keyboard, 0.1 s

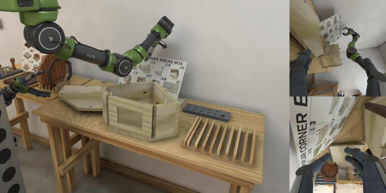R 7 386 1403, -47 88 1, 1 2 -100, 33, tips 0 -26 146, 12 25 146, -12 25 147. L -517 485 1190, 96 -2 26, 4 -97 -23, 126, tips 0 75 145, 12 -74 147, -12 -74 147. Base. Camera 654, 1 42 91, 100 -2 0

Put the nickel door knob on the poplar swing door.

B -1 -26 -3.1
